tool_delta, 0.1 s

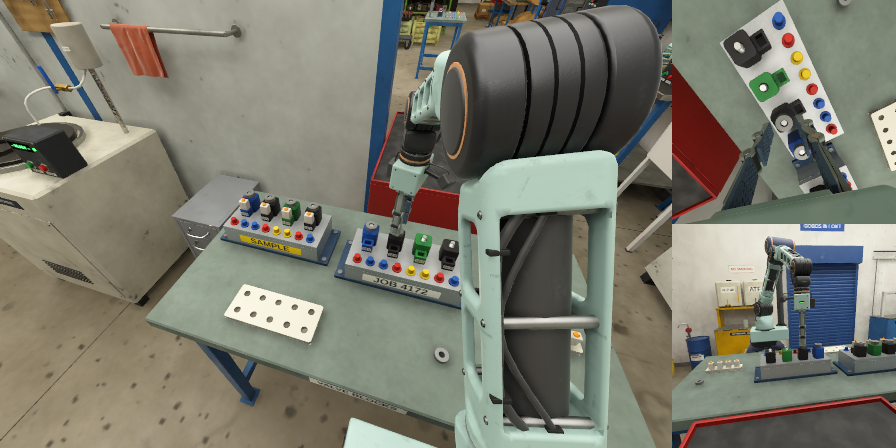R 164 477 506, -1 100 0, -52 -1 -85, 41. Base. Head 17 44. Camera 639, 0 69 72, 100 0 0

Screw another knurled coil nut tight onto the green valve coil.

R511498471500500495507 B500500500
